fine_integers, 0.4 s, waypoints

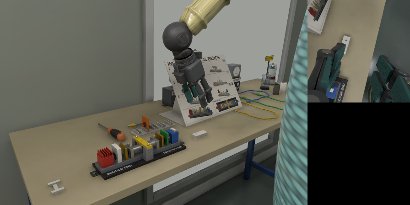R 622 -189 185, 4 -47 -88, -100 -7 -1, 54. Camera 27 367 433, 80 -50 -32, -53 -85 0
62243,-18855,18494,20182,-18947,5148,5441

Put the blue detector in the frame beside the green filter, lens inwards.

62365,-18634,18266,20193,-18934,5117,5442
